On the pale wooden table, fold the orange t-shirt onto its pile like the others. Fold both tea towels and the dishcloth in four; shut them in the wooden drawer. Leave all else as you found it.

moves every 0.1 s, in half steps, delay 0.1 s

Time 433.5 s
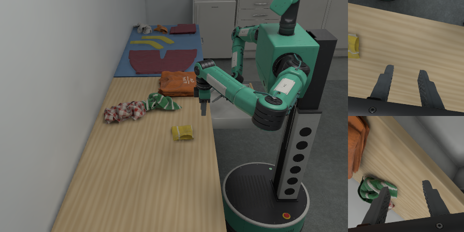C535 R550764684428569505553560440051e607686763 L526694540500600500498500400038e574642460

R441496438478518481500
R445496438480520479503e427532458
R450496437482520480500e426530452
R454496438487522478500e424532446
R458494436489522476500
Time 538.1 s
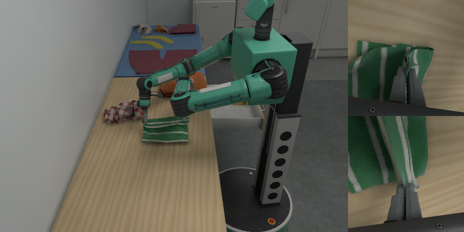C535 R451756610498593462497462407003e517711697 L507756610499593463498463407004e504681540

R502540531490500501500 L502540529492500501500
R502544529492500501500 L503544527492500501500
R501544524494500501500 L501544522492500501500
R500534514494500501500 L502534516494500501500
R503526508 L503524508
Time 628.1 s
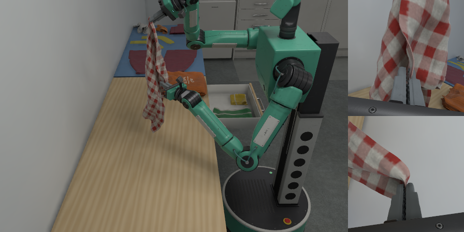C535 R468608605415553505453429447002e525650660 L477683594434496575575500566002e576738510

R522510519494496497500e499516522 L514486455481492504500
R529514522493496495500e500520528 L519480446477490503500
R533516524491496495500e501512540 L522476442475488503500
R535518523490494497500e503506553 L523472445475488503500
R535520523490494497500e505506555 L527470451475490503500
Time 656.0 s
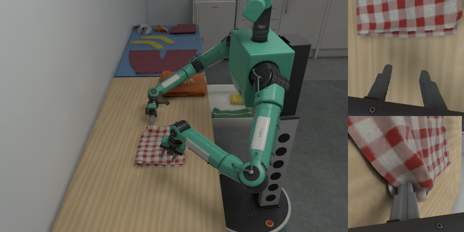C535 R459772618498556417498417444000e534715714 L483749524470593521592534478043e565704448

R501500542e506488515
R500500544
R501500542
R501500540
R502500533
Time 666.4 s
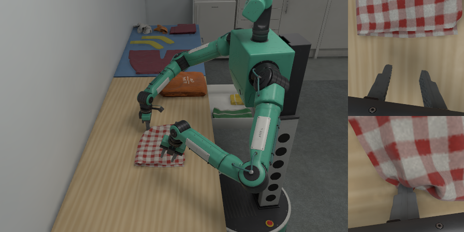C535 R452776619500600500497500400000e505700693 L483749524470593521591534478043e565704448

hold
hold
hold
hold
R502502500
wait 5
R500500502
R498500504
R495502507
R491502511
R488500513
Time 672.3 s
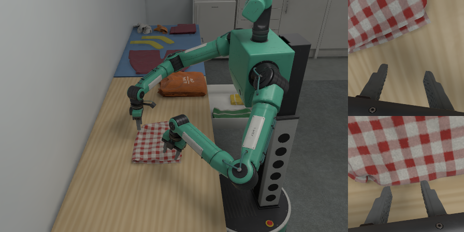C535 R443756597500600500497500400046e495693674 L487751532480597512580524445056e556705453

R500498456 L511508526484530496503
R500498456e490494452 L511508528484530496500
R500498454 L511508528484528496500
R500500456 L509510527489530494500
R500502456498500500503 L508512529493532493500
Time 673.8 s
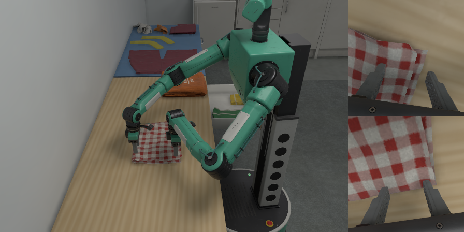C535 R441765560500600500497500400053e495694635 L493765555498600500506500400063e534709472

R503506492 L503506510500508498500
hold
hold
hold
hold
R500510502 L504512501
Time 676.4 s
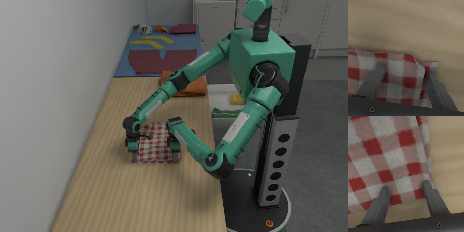C535 R439777557500600500497500400052e499697625 L494777557500600502497502400063e536712474

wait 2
R503504504500500500494 L502504502502500500492
L501504504
R501504504500502500494 L501504506502500500490
L501504506502500500493
R501504504500500500494 L501504506502500500490
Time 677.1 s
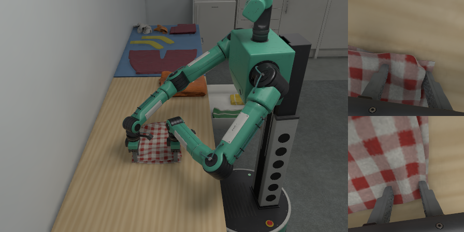C535 R439777557500600500497500400040e499698625 L494777557500600502497502400054e536713474

hold
R501506504500500500493 L501504504502500500490
L501504506502500500490
R503504506500500500494 L501504506502500500493
hold
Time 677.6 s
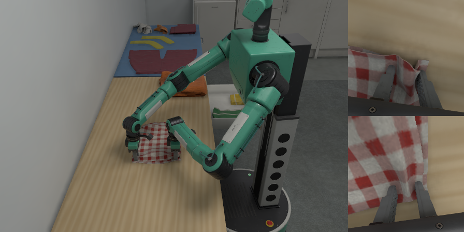C535 R439777557500600499497499400029e499698625 L494777558500600502497502400034e536713475

R501504506502500498494 L501504504500500500493
R501506504 L503506506
R503506504500502500493 L503504504500500500492
R503504506 L501504504
R501504506500500500497 L501504506500500500493
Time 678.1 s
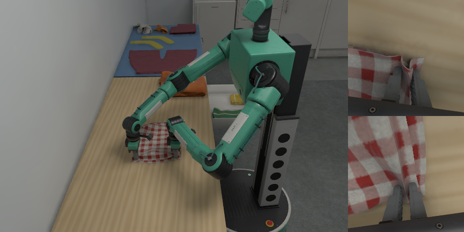C535 R440777557500600499497499400011e499698625 L494777559500600503497503400015e536713475

R501506506
R501506506502500498495
L502506502
R501504506
hold
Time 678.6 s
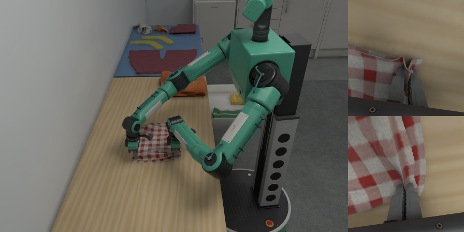C535 R440777557500600499497499400003e499697625 L494777559500600503497503400007e536713476

L502504502
hold
hold
hold
hold
hold
L502506502
hold
hold
L502504502
R501506506
hold
hold
R501504506
L502506502
hold
hold
L502504502
hold
hold
hold
hold
hold
L502506502
R501506506
hold
R501504506 L502504502
hold
hold
hold
L502506502
hold
L502504502
hold
hold
R501506506
L502506502
R501504506
hold
L502504502
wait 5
L502506502
hold
hold
L502504502
hold
hold
R503504506 L502502502
R503502504
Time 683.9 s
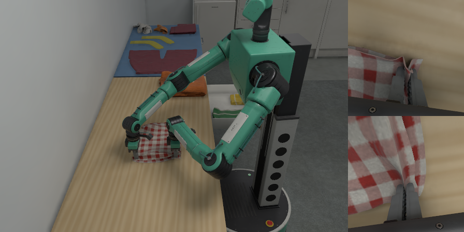C535 R440777557501600499497499400003e499698625 L494777559500600503497503400007e535713476

R503500504 L502500502498498500500
R503498506502502502500 L500496502
R503496506 L499496504496500499500
R503494504 L500494502496500501495
L502496502
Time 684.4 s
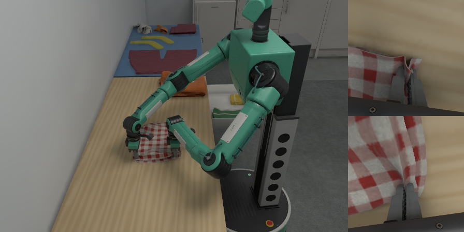C535 R440776557500600500497500400003e499698627 L493776559500600501497501400006e535713476

L502498500500500500500
hold
hold
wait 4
L504500502
hold
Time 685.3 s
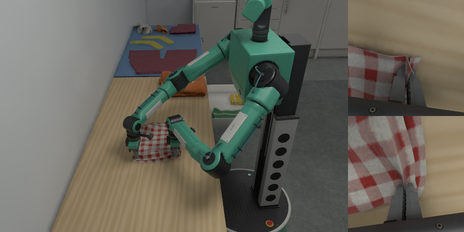C535 R440776558500600500497500400003e499698627 L493776559500600500498500400004e534713476

L502500502
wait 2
R504488502 L502488502
R505476505 L501476504
R505464507498498500500 L501464506
R505458509 L501458508498500500500
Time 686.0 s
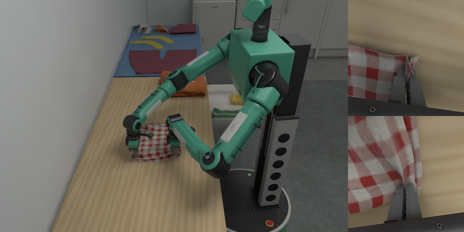C535 R440774558499600500497500400003e498697628 L493774560500600501498501400004e534712476

R502454512 L499454510496500499500
R504454515498500500500 L500454512
R504456519496500499500 L500458516496500499500
R503458523494500499500 L501458520494500501500
R503458527 L503460523
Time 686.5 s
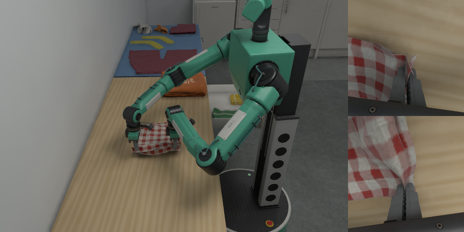C535 R441763561500600498497498400003e495695637 L493763562500600498498498400004e529708478

R503462527496500499500e489488535 L503462523496500499500
R503468521 L502470518496500499500
R502478514498500500500 L502478514
R503488508 L501488506
hold
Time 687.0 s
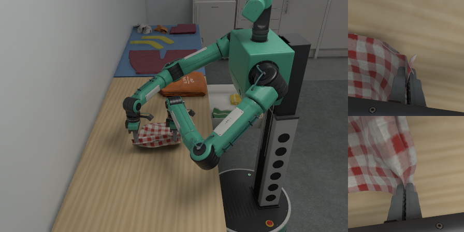C535 R441754566500600495497495400003e493693646 L493754567500600495498495400004e524706483

hold
hold
hold
R501490510496500501500 L503492510496500499500e494504515
R499482520494500501500 L503482521494500499500e485500526
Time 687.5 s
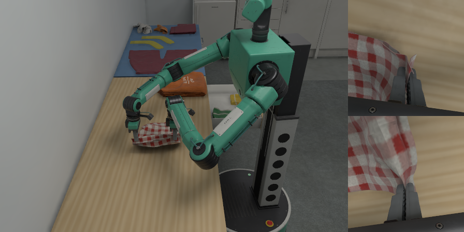C535 R441754567500600495497495400003e493693647 L493754567500600495498495400004e524706483

R499474536494500499500 L506476535494500501500e467484534
R502472545492500499500 L505474543492500501500e455466539
R500474550490500501500 L504478549490502501500e449458548
R500482550490500501500 L504484551490502499500e453458554
R501492553490500501500 L505490551490500499500e456462557
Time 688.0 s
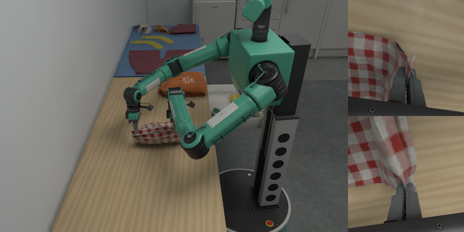C535 R441748577499599487498487401003e493693660 L494748578499599487497487401004e515701493

R503498553490500501500 L505496551490500501500e458462563
R503500553488500500500 L505500551490500501500e461460566
R503500553488500500500 L503502553488500500500e465460570
R504502551490500501500 L503502553488500500500e470462573
R502506551490500501500 L503506553490500501500e476466574
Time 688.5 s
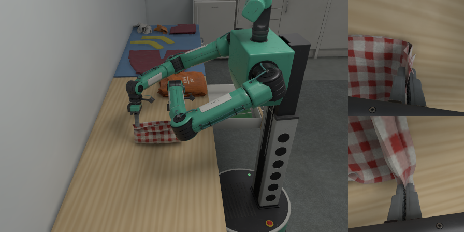C535 R441748591499597477498477403003e497696677 L494748591499597477497477403004e504690510

R502512549490500501500 L504510549490500501500e485478571
R502516547488500500500 L504516547490500501500e489484569
R502524545490502501500 L502524545490500501500e491482569
R503530543490500501500 L503530541490500501500e497492566
R503532539490500501500 L503532537492500501500
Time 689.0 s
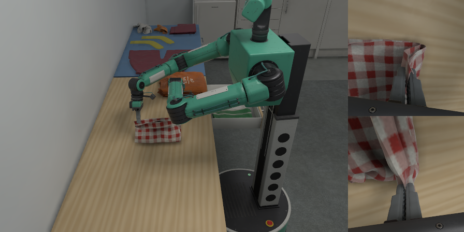C535 R441753604499595468497468405003e504699690 L494753605499595467497467405004e500683529

R502536534490500501500 L504536535492500501500
R502538531492500501500 L504538533490500499500
R502540531492500501500 L504540529490500501500
R503542527492500501500 L503542527492500501500
R503544523492502499500 L503544523494502501500
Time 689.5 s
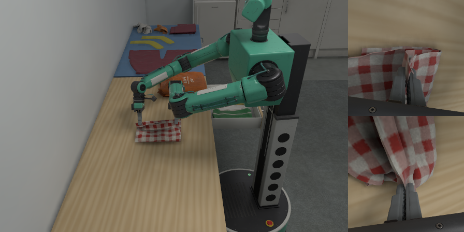C535 R442763614499592460498460409003e511704697 L495764614499591459498459409004e503687546

R502536514494502499500 L502536514496500501500
R501524508496500501500 L503524506496500501500
R502512502 L502512502
hold
hold
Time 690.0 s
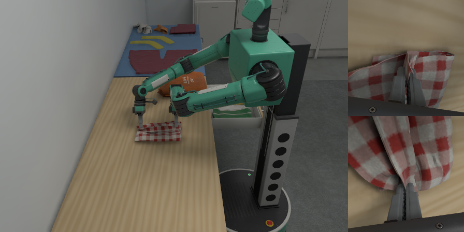C535 R442771617499590456498456410003e514708699 L495771617498590456497456410004e506691554

hold
hold
R502498496
R503498494 L503496494
Re495494495
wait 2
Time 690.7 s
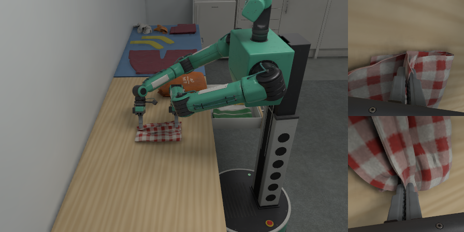C535 R442771616499590456498456410003e514708699 L495771617498590456497456410004e506691553

R502498498
R502496498500500500513 L502498498500500500511
R502494498504500501500 L502496498504500499500
R502492498508500499517 L502492500508500499516
R502492498510500499500 L500490500510500499500
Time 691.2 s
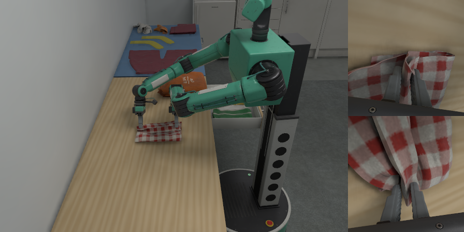C535 R442770616499591458498458409026e514707699 L495771617499591458497458409025e506691553

R502492500508500499500 L500492498510498499500
R502492500506500501500
hold
R502498498500500500500
hold
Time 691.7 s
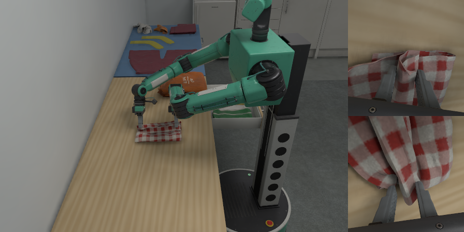C535 R442769616499593462498462407030e512705698 L495770617500593463498463407030e505691549

hold
R502494498508500499512 L502492496508500501512
R504492497516500500533 L502488496516502502532
R507492495522500499500 L501490494522502501500
R506496497528500500505 L502494496528500500507e496512441
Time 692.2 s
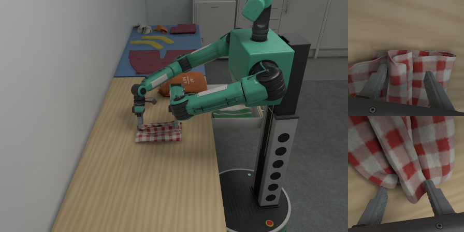C535 R442769616499595469497469405063e510704697 L495769617499595470497470405062e504690545

R504506501532500500500 L502506498530500500500
R501512504532500500500 L502518502530500500500
R503512510526500499500 L500518512526500499500
R503508521518500498495 L503512523520500501494
R504504533512500500500 L504506533512500502500
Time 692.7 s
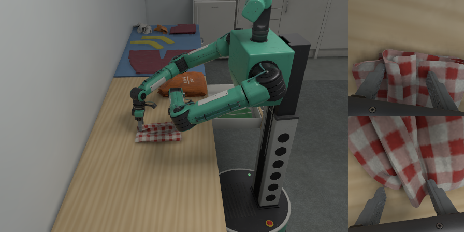C535 R442771618500600495497495400065e505702689 L495772618500600495497495400063e504694532

R503502541506500501494 L503502539506500501497
R503500541502500500500 L503500541504500499500
R503498541502500500491 L503498539502500498490
R503498537e505490521 L504498535502500500500
R503500539502500500490 L502500533502500502490
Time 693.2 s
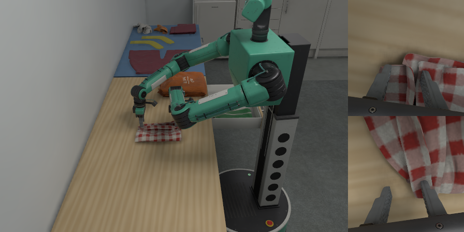C535 R443772629500600499497499400046e506701694 L495773629500600500497500400046e506696538

R503498539 L502500533
R503496539500500500494 L504496533500500500493
R502488533 L503488527500500500494
R503478525 L503478523
R502466512 L502466512
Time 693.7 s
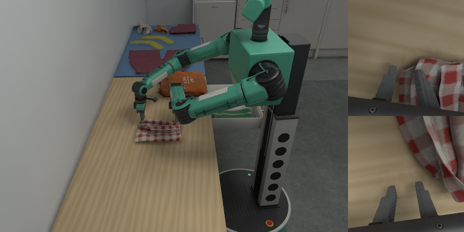C535 R443771639500600500497500400030e509698701 L496771637500600500497500400030e507696546

R501460504500500500506 L504460502500500500506e496490501
R502458496 L502458496
R501456490502500500505 L501458492500500500504
R502456488 L502458488
R502458486500500500503 L502460486500500500504
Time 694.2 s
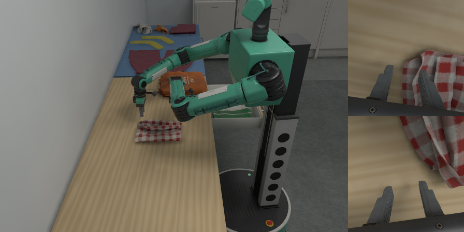C535 R443760639500600500497500400041e509695704 L496761638500600500497500400040e505692546

R502460486 L502460484
R502462484 L502460484
R504470486e489486494 L502468488
R503478490 L503480492
R501486496 L503488494
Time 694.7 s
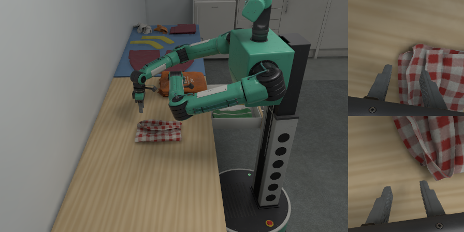C535 R443751636500600500497500400044e507691704 L496752634500600500497500400044e502687542

hold
hold
hold
R503496492500492500505 L504496482
R504494488500484500510 L507494465500500500503
R504490482500476500500 L507492446
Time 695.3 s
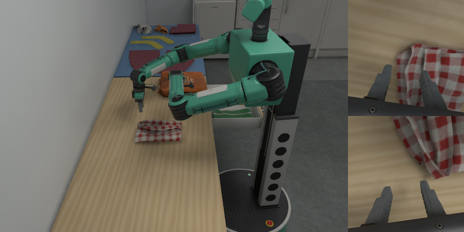C535 R443750635500600500499500400049e506690703 L496751633500600500497500400044e502687541

R507490479500472500506 L510490437
R507490477500468500500 L511488433
R509492477500468500505 L511488433e502502436
R511494477500468502500 L510488435
R513496477500468502505 L512490437500500500503
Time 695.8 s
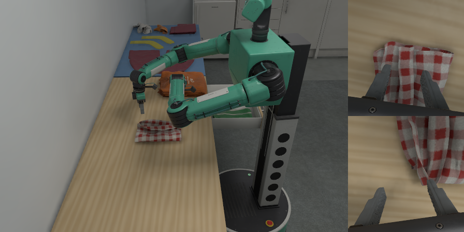C535 R444749630501600500525500403065e504689701 L498749617500600500497500400047e501686524

R513496477500468500500 L510490439
R513496477500468500506 L510492441
R515496476500468500500 L509492443
R515496476500468500505 L509492443
R517498476500468500500 L509494445
